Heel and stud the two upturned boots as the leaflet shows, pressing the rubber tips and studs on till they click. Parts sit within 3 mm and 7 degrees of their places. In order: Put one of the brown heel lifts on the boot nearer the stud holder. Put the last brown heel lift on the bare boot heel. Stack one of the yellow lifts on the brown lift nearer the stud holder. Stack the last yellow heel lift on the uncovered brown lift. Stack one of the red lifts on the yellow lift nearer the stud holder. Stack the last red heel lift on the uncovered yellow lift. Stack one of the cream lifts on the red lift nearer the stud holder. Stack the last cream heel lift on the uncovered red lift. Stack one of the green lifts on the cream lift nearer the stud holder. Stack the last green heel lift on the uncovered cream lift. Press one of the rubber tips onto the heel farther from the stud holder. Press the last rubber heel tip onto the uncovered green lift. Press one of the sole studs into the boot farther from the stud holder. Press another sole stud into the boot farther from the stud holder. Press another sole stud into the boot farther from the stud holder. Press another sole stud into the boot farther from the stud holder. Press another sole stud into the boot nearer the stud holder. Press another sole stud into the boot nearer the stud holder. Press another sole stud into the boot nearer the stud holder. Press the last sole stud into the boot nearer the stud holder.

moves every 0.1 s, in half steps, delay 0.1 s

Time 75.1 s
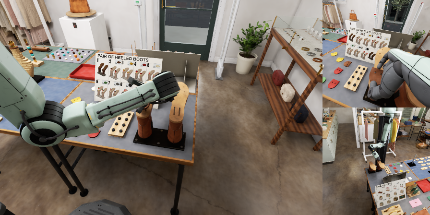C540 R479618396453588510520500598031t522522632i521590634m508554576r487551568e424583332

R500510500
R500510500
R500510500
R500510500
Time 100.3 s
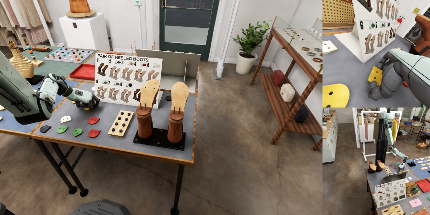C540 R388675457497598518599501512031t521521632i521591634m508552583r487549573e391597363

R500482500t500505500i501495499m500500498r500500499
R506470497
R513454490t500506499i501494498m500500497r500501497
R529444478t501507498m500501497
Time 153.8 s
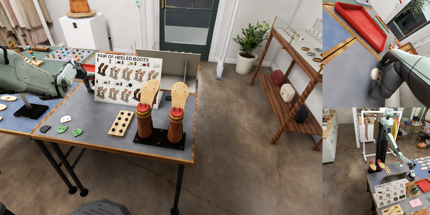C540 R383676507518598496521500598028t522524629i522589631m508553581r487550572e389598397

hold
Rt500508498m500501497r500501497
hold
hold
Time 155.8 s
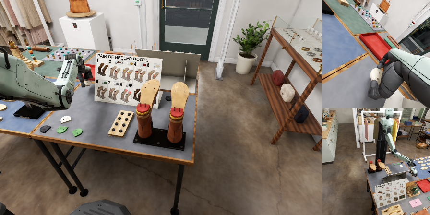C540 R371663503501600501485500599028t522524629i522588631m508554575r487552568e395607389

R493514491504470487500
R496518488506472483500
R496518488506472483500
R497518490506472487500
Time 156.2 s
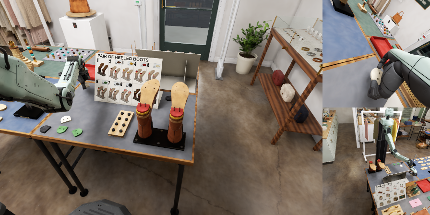C540 R370666501510599504461500592028t522524629i522588631m508554575r487552568e395608388

R497526492503478494500
R499532494502486498500
R502528498
R502520498
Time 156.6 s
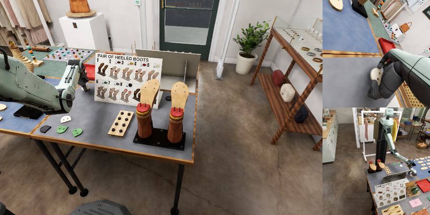C540 R369671500515598510446500584028t522524629i522588631m508554575r487552568e395609387

R500514500
R500512500
R500508500500498500500
R500506500
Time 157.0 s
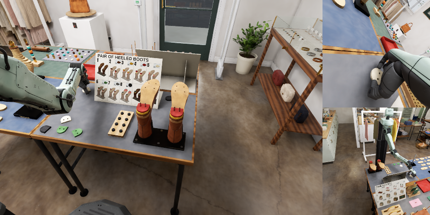C540 R369675500515598510446500584028t522524629i522588631m508554575r487552568e395609387

hold
Rt499508498i502491497
hold
hold
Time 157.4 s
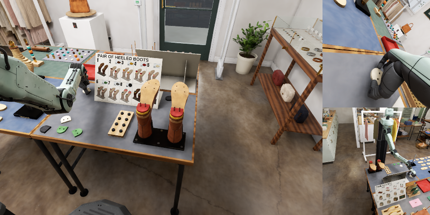C540 R369676500515598510445500584028t522524629i522588631m508554575r487552568e396609387

R500498500t500504499i500495499
R500494500t501500500i499500500
R500492500t501499500
R500488500i500501500
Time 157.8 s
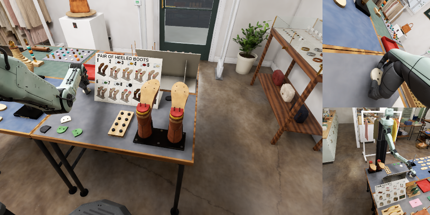C540 R369675500515598510445500584029t522524630i522589631m508554575r487552568e396609387

R500482498t500498500i500502500
R500472498500502500500m500499506r500498505
R500460500500508500500t499498502i499502502m500497509r500497508
R500452502500514500500m500498509r500497508
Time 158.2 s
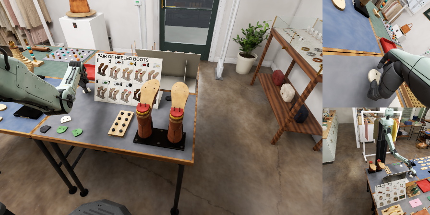C540 R369671499515598510446499584031t522522630i522590631m508554577r487551569e396609386

R500464502498524502500m500500507r500499506
R500480502497532504500m500501505r500500504
R499490504497536506500
R501494504497536508500
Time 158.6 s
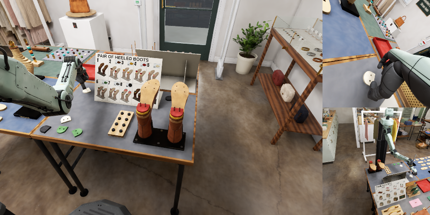C540 R369664499514599506461500592032t521521631i521592633m508552588r487548578e394609386

R502496502495534511500m500500501r500500501
R502496502498532512500
R500496502500534514500
R502496500500534512500
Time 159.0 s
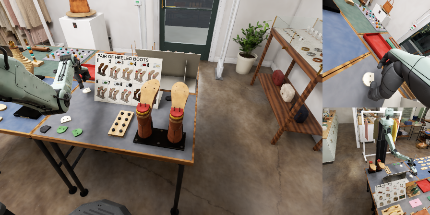C540 R369663500507600501487500599032t521521632i521592633m508553589r487548580e393609386

R500496500499534508500
R500498500501536504500
R500498502500536500500
R498500502500536500500
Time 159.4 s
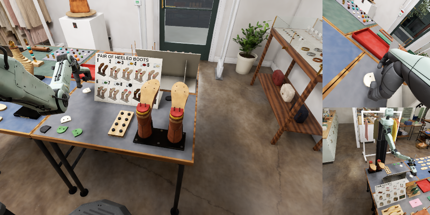C540 R369662500499600500514500599032t521521632i521592633m508553589r487548580e391609386

R498500500500536502500
R502502500503536504500
R502502500503534508500
R502502500506534511500
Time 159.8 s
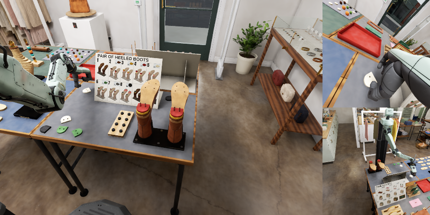C540 R369662500497600501541500591032t521521632i521592633m508553589r487548580e387606388

R502500500508534511500
R502500498508534511500
R500498498507534509500
R500498498507534505500
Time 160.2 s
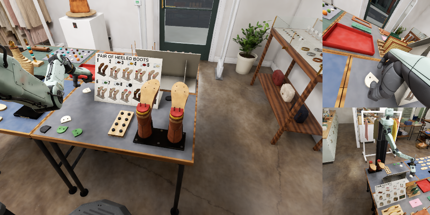C540 R369662501490599508564500577032t521521632i521592633m508553589r487548580e386606388

R498502500504532503500
R498508500502530502500
R498516500500522500500
R500522500500512500500
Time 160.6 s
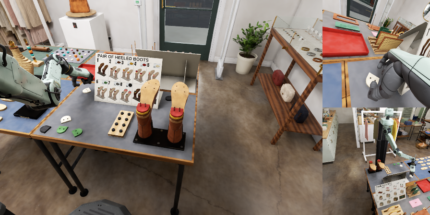C540 R369663501489598515581500559032t521521632i521592633m508553589r487548580e382603390

R500518500500504500500
R502510500
R500502500
hold
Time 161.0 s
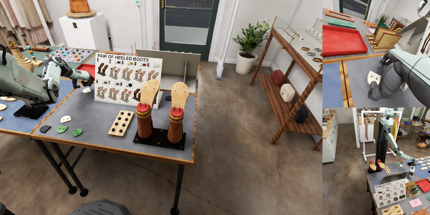C540 R369667501490598515584500555032t521521632i521592633m508553589r487548580e381602392

hold
hold
R500518500500498500500
R500536502500494500500
R500540502
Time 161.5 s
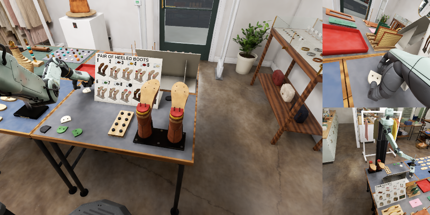C540 R369669501490598515583500556032t521521632i521592633m508553589r487548580e381601392

R500532500
R500522500
R500512500
R500506498
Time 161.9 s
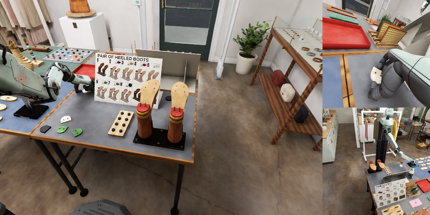C540 R369676501490598515582500557032t521521632i521592633m508553589r487548580e381600393

hold
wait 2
Rt501503497i501496497
Rt501505497i501495497
hold
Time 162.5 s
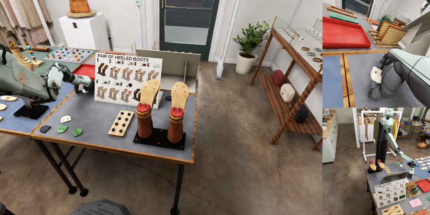C540 R369676501489598515582500557031t522522631i521591632m508553589r487548580e381600393

Rt499499501i500499500
Rt499500501i500497499m500500499r500500499
Rt500502501i501496499m500500497r500500497
Rt501503499m500500496r500500496
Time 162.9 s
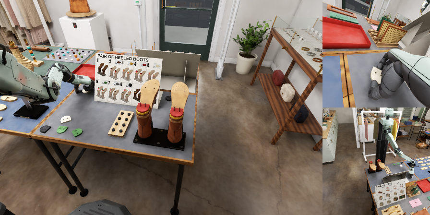C540 R369676501489598515582500557028t521523630i522588630m508553589r487548580e381600393

Rt501505498i501496500m500500496
Ri500495500m500500496r500501497
Rt500506498i500494499m500500496r500501497
Rm500500496r500500497
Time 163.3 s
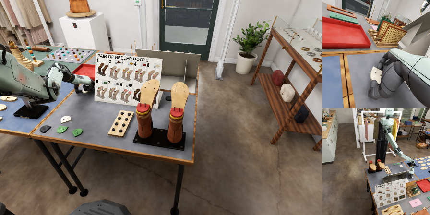C540 R369676501490598515582500557027t522524630i523587630m508553584r487549575e381600393

R502500500t500507498i501493498m500500497r500501497
R502490500i501492498m500501497r500501497e500484502
R500474500e500468502
R498458502t500508497i501491497m500501497r500501497e498458502
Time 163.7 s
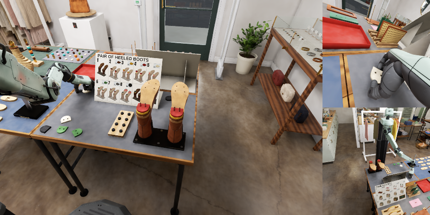C540 R369675501490598515582500557027t522524630i522587631m508553580r487550571e381599393

R500452500e500460500
R500446500e502462498
R502454498e502462498
R500460500e500458500
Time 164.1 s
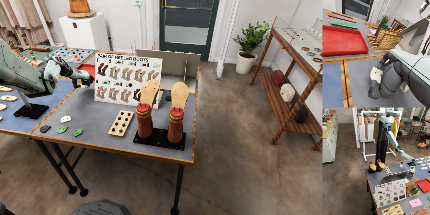C540 R369665501489598515582500557027t522524629i522587631m508554577r487551568e381591393

R500460500e500458502
R500456500m500500499r500501499e500458500
R500458500e500458500
R500458500e500458502
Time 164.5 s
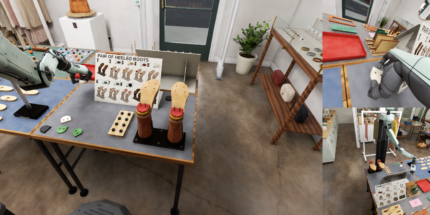C540 R369656501490598515582500557027t522524629i522587631m508554577r487551568e381581393

R500460500e500458502
R500460500e500458502
R500460500e500458500
R500464500e498456502
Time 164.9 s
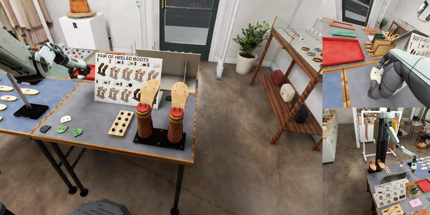C540 R369646501489598515582500557027t522524629i522587631m508554576r487552567e381572393

R500476500e499460504
hold
hold
hold
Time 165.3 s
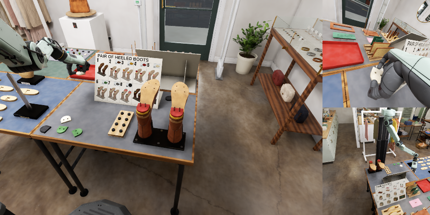C540 R369641501489598515582500557027t522524629i522587631m508554576r487552567e381564393

hold
hold
R504486483500496500500
R508474469500494500500
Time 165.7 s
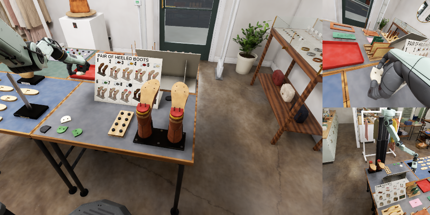C540 R369641501489598515582500557027t522524629i522587631m508554576r487552567e381565393

R515472458500492500500
R517472449498490498500
R521474443498490498500
R528474440498488498500
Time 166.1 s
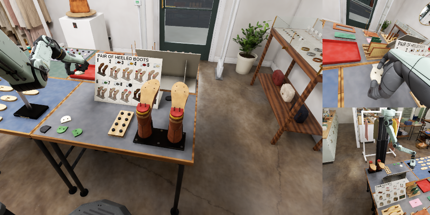C540 R372635491489598514578500562027t522524629i522587631m508554576r487552567e385576381

R539474432493486495500
R549472427491484493500
R563472425491484491500
R573474428489486491500
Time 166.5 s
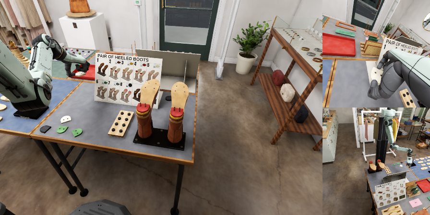C540 R381629476492599509571500571027t522524629i522587631m508554576r487552567e392585367

R578476433489486491500
R580478437491486491500
R584480436493486491500
R582480437495486493500
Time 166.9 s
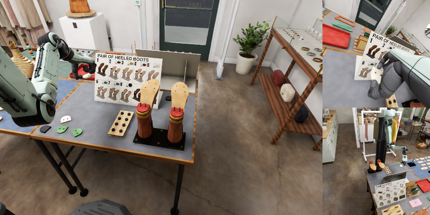C540 R399624461498600502563500578027t522524629i522587631m508554576r487552567e400591354

R582478435497486496500
R580478433498486498500
R580478431498486498500
R578478431500486500500
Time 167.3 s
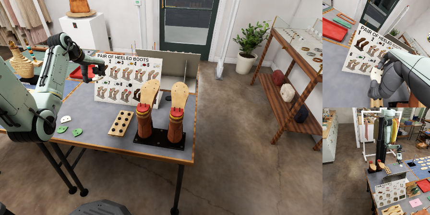C540 R417619446500600500554500584027t522524629i522587631m508554576r487552567e405594340

R576476433501488504500
R572478436501488504500
R567480441503488506500
R561482445503490508500
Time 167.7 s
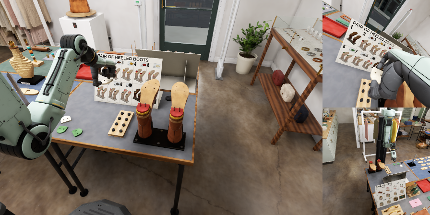C540 R433614431497600502545500589027t522524629i522587631m508554576r487552567e406595328

R560484450503490510500
R560488452503490510500
R560488454503490510500
R562490453503490510500
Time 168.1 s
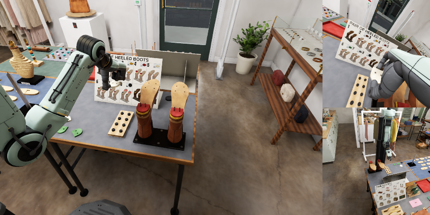C540 R446610420489599505537500593027t522524629i522587631m508554576r487552567e405595324

R566492451503490510500
R568494449501490510500
R576496446499490508500
R581502443499490506500
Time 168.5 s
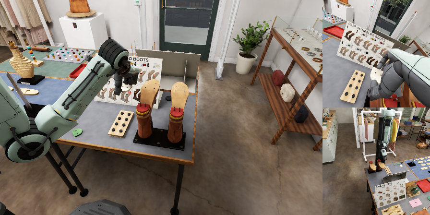C540 R461608409481598507530499596027t522524629i522587631m508554576r487552567e408595327

R579512445500490502500
R572520450498490500500
R548526465498494500500
R524526483
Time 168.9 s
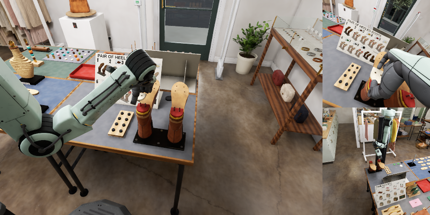C540 R477611398478597506522499597027t522524629i522587631m508554576r487552567e417594331

R507518495498498498500
hold
hold
R500500500
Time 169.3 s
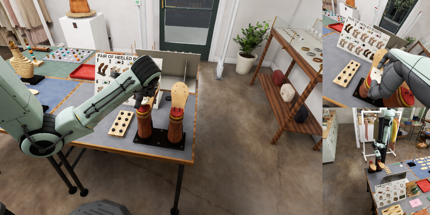C540 R479615397478597505521500598027t522524629i522587631m508554576r487552567e418594331

hold
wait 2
R500502498
R500506498502500502500
R500508498504500501500
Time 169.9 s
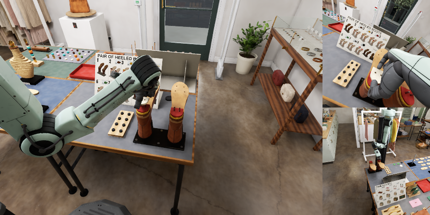C540 R479615396478597505521500598027t522524629i522587631m508554576r487552567e418594331

R499508496504500501500
R502508498
R503508504
R503510506
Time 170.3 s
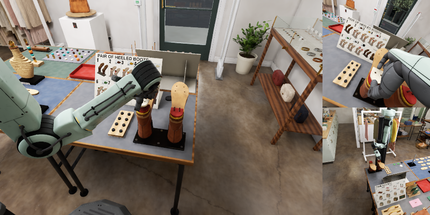C540 R479617396477597507521498598027t522524629i522587631m508554576r487552567e417594330

R500510502
R500508500
R500508498
R500510500
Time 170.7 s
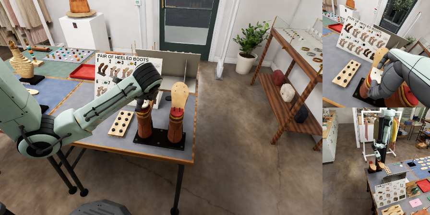C540 R479619397477597507521498598027t522524629i522587631m508554576r487552567e416594330

R500510500
R500510500
R500508500
R500508500
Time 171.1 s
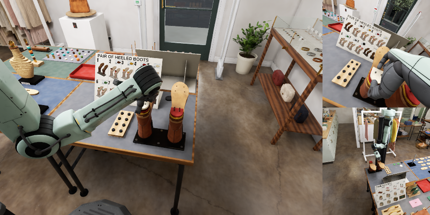C540 R479621396477597507521498598027t522524629i522587631m508554576r487552567e416594330

R500508500
R500508500
hold
hold
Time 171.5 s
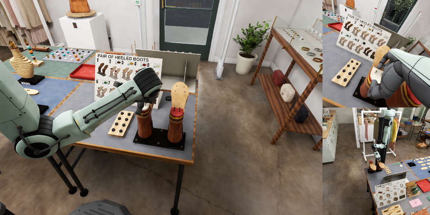C540 R479622397477597507521498598027t522524629i522587631m508554576r487552567e415594329

R500502500t500505499i501494499
R500500500t500501500i500499500
R500494500t500499500i500501500
R500490500
R500480500t500498500i500502500
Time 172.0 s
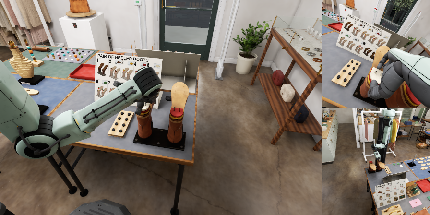C540 R479622396477597507521498598028t522524629i522588631m508554576r487552567e415594330

R496472501500498500500m500499504r500498504
R483462506500494500500t498497503i499504504m500498508r500497507
R461458513500490500500t499498503m500498509r500497508
R432468521500482500500t499498503m500500507r500499507
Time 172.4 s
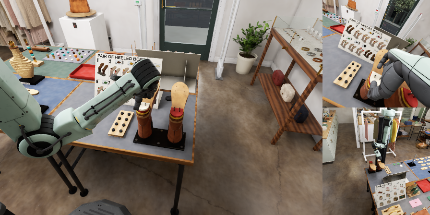C540 R476615397477597507518497598031t521521631i521591633m508552582r487549573e417594330

R409484530500474500500m500501506r500500505
R398500534499468496500r500500503
R396512534499466494500
R403524531501466490500r500500501
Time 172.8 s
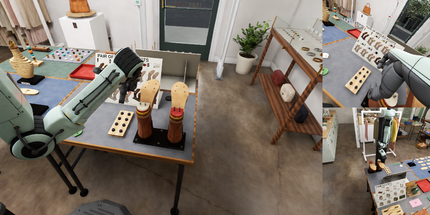C540 R457612404480598501498498600034t521520633i521592635m508553589r487549579e411595329

R413532528502466488500
R421538525502466488500
R426542522502464488500
R432548519504464487500
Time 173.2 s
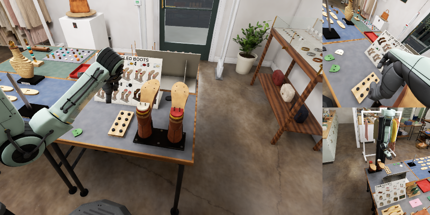C540 R438619409490599497472500596034t521520633i521592635m508553589r487549580e405595324

R438550518507466489500
R440550518505464491500
R438550518505464493500
R438550516504464497500
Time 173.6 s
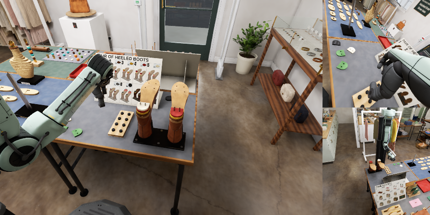C540 R425630413499600498447501585034t521520633i521592635m508553589r487549580e403595321

R437546514502462500500
R438542516502462502500
R440540518502462502500
R440540516502462502500
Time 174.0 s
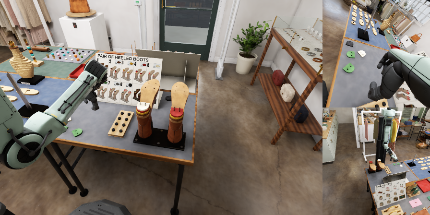C540 R411640417501600499425501566034t521520633i521592635m508553589r487549580e404595322

R442538516500464502500
R444534516500464502500
R445532513500462502500
R447530513500462502500
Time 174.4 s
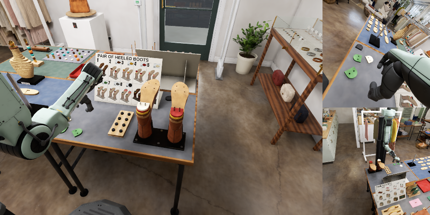C540 R398648420501600499409501542034t521520633i521592635m508553589r487549580e406595328

R451526513500462502500
R453524512500462502500
R453522512500464502500
R455520512502464502500
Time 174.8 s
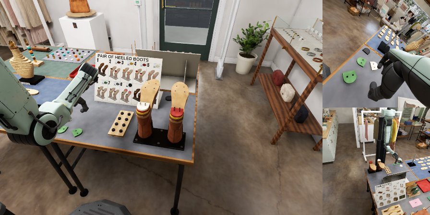C540 R387654423500600499401501514034t521520633i521592635m508553589r487549580e407594338

R457516512502464502500
R457514510500464502500
R455512510500462500500
R455512512500462500500
